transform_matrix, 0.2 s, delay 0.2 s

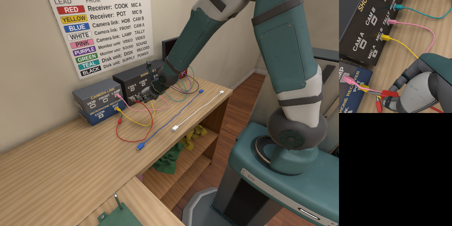R 115 -564 131, 59 -66 -46, -73 -18 -66, 2, tips 16 35 124, 16 59 125, 6 45 63. Base. Camera 479 -41 540, -59 -52 -62, -66 75 0
matrix: -0.353 -0.726 0.589 0.115 -0.728 -0.182 -0.661 -0.564 0.587 -0.663 -0.465 0.131; gripper: 0.002; thumb: 0.016 0.035 0.124; index: 0.016 0.059 0.125; middle: 0.006 0.045 0.063
base: 0.000 0.000 0.000

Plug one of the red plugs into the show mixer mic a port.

matrix: -0.522 -0.702 0.485 0.043 -0.670 -0.016 -0.743 -0.618 0.529 -0.712 -0.462 0.092; gripper: 0.000; thumb: 0.017 0.046 0.121; index: 0.018 0.048 0.122
